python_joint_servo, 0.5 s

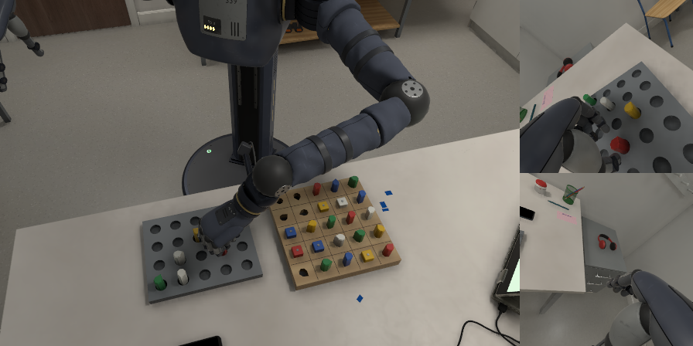R joints 89 67 -54 120 78 -97 47, 475 -294 1062, 0 0 -100, 100 0 0, 96, tips 15 -12 123, 21 106 124, 4 106 125, -13 107 122, -28 104 102. L joints 75 47 -84 91 86 -49 -11, 590 158 805, 0 0 -100, -61 79 0, 19, tips 15 -23 124, 15 -71 125, 6 -43 74, -9 -41 66, -22 -39 59. Torso joints 585. Camera 944 346 1526, -60 -18 -78, -30 96 1
right.servo_j([1.554, 1.170, -0.937, 2.089, 1.365, -1.700, 0.827])
right.gripper.move(0.096)
right.move_thumb(0.015, -0.012, 0.123)
right.move_index(0.021, 0.106, 0.124)
right.move_middle(0.004, 0.106, 0.125)
right.move_ring(-0.013, 0.107, 0.122)
right.move_little(-0.028, 0.104, 0.102)
left.servo_j([1.317, 0.816, -1.464, 1.592, 1.509, -0.858, -0.189])
left.gripper.move(0.019)
left.move_thumb(0.015, -0.023, 0.124)
left.move_index(0.015, -0.071, 0.125)
left.move_middle(0.006, -0.043, 0.074)
left.move_ring(-0.009, -0.041, 0.066)
left.move_little(-0.022, -0.039, 0.059)
torso.move(0.585)

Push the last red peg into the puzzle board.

left.servo_j([1.286, 0.804, -1.469, 1.571, 1.495, -0.829, -0.204])
left.gripper.move(0.007)
left.move_thumb(0.015, -0.030, 0.124)
left.move_index(0.015, -0.060, 0.126)
left.move_little(-0.021, -0.039, 0.060)
